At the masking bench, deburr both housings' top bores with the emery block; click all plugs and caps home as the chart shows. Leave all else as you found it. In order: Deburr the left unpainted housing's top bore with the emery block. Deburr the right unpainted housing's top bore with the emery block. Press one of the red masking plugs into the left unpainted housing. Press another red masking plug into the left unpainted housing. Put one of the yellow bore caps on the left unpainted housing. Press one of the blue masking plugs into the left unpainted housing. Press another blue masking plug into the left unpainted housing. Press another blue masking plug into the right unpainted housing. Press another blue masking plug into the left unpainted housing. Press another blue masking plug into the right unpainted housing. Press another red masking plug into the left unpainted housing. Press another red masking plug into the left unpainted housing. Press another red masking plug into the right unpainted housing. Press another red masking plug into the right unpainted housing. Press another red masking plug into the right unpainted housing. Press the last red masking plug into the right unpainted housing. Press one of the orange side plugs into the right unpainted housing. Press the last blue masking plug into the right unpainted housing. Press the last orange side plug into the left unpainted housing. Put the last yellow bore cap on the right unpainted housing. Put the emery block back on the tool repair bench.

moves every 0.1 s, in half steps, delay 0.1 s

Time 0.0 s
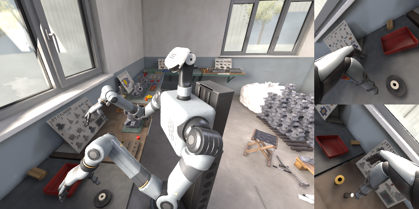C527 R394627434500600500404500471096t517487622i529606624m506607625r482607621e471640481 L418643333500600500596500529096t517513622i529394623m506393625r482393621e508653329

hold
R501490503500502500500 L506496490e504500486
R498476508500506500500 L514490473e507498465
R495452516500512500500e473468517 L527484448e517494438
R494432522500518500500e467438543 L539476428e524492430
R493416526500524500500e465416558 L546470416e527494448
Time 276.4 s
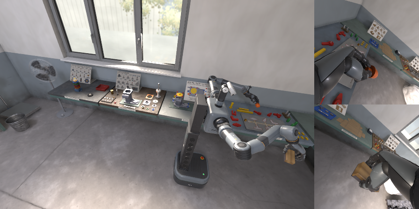C537 R745712389500600500584500446042t516514624i526573625m506573624r485573620e638684379 L791717556509539408406474480008t517467623i525442624m506443625r486457557e678683624

Ri497481495m502491497r502495499 L498500504498500499500 B500500462
R501498503i497481495m502491497r502495499 B500500473
Ri497481495m502491497r502495499 L500500504 B500500484
R503500503i497481495m502491497r502495499 L500500504 B499500495
R501500503i497481495m502491497r502495499 B492500500
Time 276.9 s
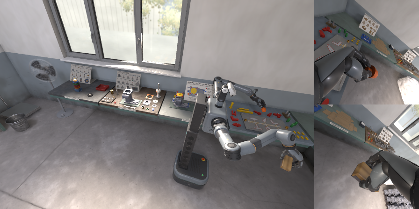C537 R735712380500600500579500439042t516515624i526573625m506573624r485573621e628685379 L795717543500539408404474489008t517467623i525442624m506443625r486457557e688683620

Ri497481495m502491497r502495499 Lt501477491m500512494 B481500502
Ri497481495m502491497r502494499 B469500501
Ri497481495m502491497r502494499 B457500501
Ri497481495m502491497r502494499 B448500500
Ri497481495m502491497r502494499 B441500500
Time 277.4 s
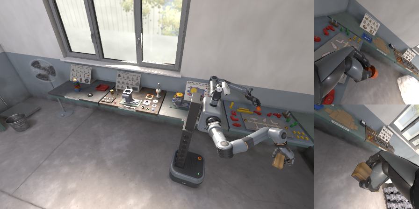C537 R721712386499600500579500439042t516515624i526573625m506573624r485573621e616686382 L781717548500539408404474489008t516467623i524442624m506443625r486457557e676683623

Ri497481495m502491497r502494498 B438500501
Ri497481495m502491497r502494498 B435500501
Ri497481495m502491497r502494499 B436500501
Ri497481495m502491498r502495499 B437500501
Ri497481495m502491498r502495499 B442500501
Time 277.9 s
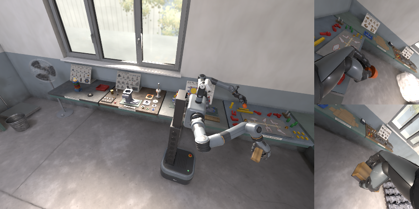C537 R685712397500600500579500439042t516515624i526573625m506573624r485573621e578686394 L744717560501539408404474488008t516467623i524442624m506443625r486457557e638683636

Ri497481495m502491497r502494499 B451500500
Ri497481495m502491497r502494499 B460500500
Ri497481495m502491497r502494499 B470500500
Ri497481495m502491497r502494498 B482500500
Ri497481495m502491497r502494498 B493500501
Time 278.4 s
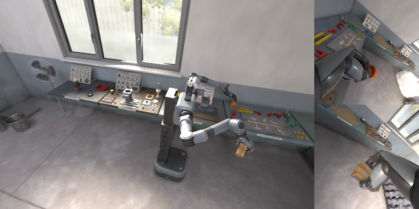C537 R666711403500600500579500439042t516514624i526573625m506573624r485573621e560686400 L725717566501539408404474488008t516467623i524442624m506443625r486457557e619683642

Ri497481495m502491497r502494498 B499500505
Ri497481495m502491497r502495499 B501500512
Ri497481495m502491497r502495499 B501500521
R498496504i497481495m502491497r502495499 L498498506 B500500529
Ri497481495m502491497r502495499 B500500536
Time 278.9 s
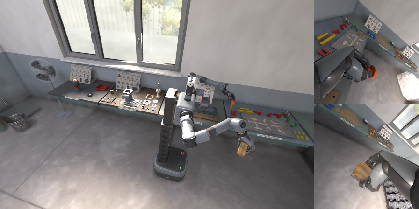C537 R673712408500600500583500444042t516515624i526573625m506573624r485573621e567686400 L723717574506539408405474483008t516467623i524442624m506443625r486457557e612683644

Ri497481495m502491497r502495499 B500500542
R502502501i497481495m502491498r502495499 B500500548
R502502501i497481495m502491498r502494499 B500500554
Ri497481495m502491497r502494499 L497500501 B500500560
Ri497481495m502491497r502494499 B500500566
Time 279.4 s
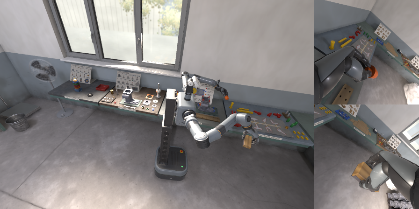C537 R694712430500600500592500460042t516515624i526573625m506573624r485573621e591687401 L712717603523539411410474466008t516467623i524442624m506443625r486457557e589683650

Ri497481495m502491497r502494498 B500500571
R499498502i497481495m502491497r502494498 B500500574
Ri497481495m502491497r502494499 L499500502 B500500578
Ri497481495m502491497r502495499 B500500581
R499498502i497481495m502491497r502495499 B500500583
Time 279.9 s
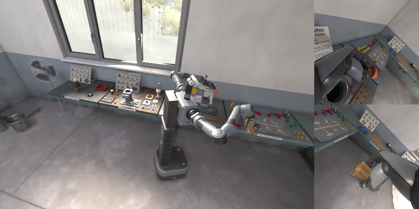C537 R716712469500600500599500487042t516515624i526573625m506573624r485573621e626687412 L685717640547539421423474442008t516467623i524442624m506443625r486457557e554683651

Ri497481495m502491497r502494499 B500500584
Ri497481495m502491497r502494499 B500500585
Ri497481495m502491497r502494499 B500500586
Ri497481495m502491497r502494498 B500500585
Ri497481495m502491497r502494498 B500500583
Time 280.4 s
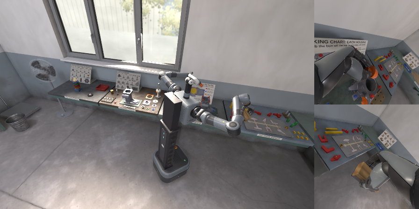C537 R727712518500600500598500519042t516514624i526573625m506573624r485573621e659688436 L644717670569539439445474421008t516467623i524442624m506443625r486457557e516683640

Ri497481495m502491497r502494498 B500500580
Ri497481495m502491498r502495499 B500500577
Ri497481495m502491498r502495499 B500500574
Ri497481495m502491497r502495499 B500500570
Ri497481495m502491497r502495499 B500500565
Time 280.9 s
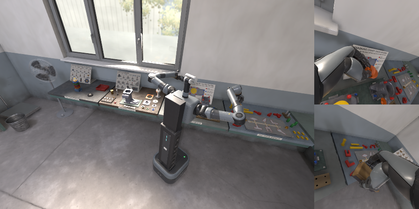C537 R723712563500600500589500546042t516515624i526573625m506573624r485573621e681688465 L601717686584539461469474408008t516467623i524442624m506443625r486457557e487683621

Ri497481495m502491497r502495499 B500500560
R501500498i497481495m502491497r502495499 B500500553
R502500496i497481495m502491497r502494499 L503498499 B500500547
Ri497481495m502491497r502494499 B500500540
Ri497481495m502491497r502494499 B500500532
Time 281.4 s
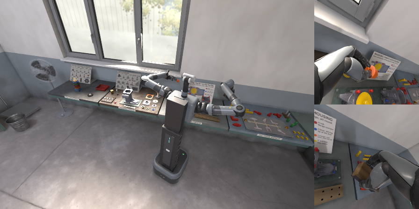C537 R714712590500600500579500561042t516515624i526573625m506573624r485573621e690687484 L572717689589539477487474404008t516467623i524442624m506443625r486457557e473683606

Ri497481495m502491497r502494499 B500500525
R501498498i497481495m502491497r502494498 L503500499 B500500518
Ri497481495m502491497r502494498 B500500511
R502500496i497481495m502491497r502494498 L503500499t503477491m500513493
Ri497481495m502491498r502495499
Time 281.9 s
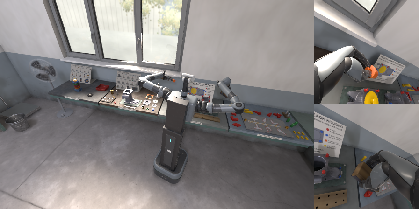C537 R709712600500600500574500567042t516514624i526573625m506573624r485573620e693686495 L560717688591539484494474404008t517467623i524442624m506443624r486457557e466683597

Ri497481495m502491498r502495499
Ri497481495m502491497r502495499
Ri497481495m502491497r502495499
Ri497481495m502491497r502495499
Ri497481495m502491497r502495499
Ri497481495m502491497r502495499
Ri497481495m502491497r502494499
Ri497481495m502491497r502494499
Ri497481495m502491497r502494499
Ri497481495m502491497r502494499 L502500501
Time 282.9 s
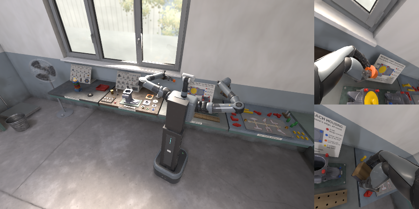C537 R710712600500600500574500567042t516515624i526573625m506573624r485573621e693686494 L561717688591539484494474404008t517467623i524442624m506443624r486457557e466683597

Ri497481495m502491497r502494498 L506500501500502500500
Ri497481495m502491497r502494498 L512500498500504500500
Ri497481495m502491498r502494499 L516502498500506500500
Ri497481495m502491498r502495499 L520504498500508500500e510490517
Ri497481495m502491497r502495499 L525506498500508500500e513488521
